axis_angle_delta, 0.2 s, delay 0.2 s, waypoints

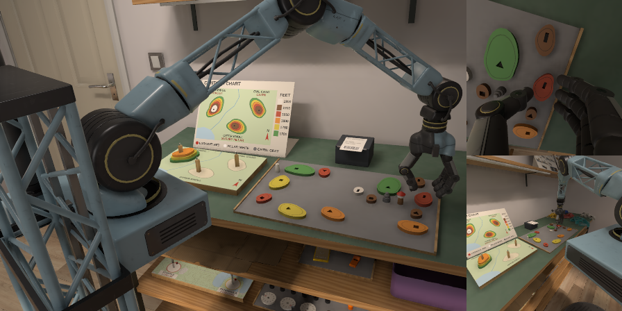R 832 -290 61, 0 0 -100, 51 -86 0, 41, tips 0 -33 176, 30 31 178, 0 32 178, -30 32 178. Base. Camera -219 -661 661, 59 69 -42, 73 -68 -9

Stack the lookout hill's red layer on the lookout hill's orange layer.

position: 0.0 0.0 -2.1; rotation: -0.51 -0.19 0.84 0.4; gripper: 3.6; thumb: 0.0 0.3 -0.1; index: 0.0 -0.3 -0.1; middle: 0.0 -0.3 -0.1; ring: 0.0 -0.3 -0.1
base: 0.0 0.0 0.0
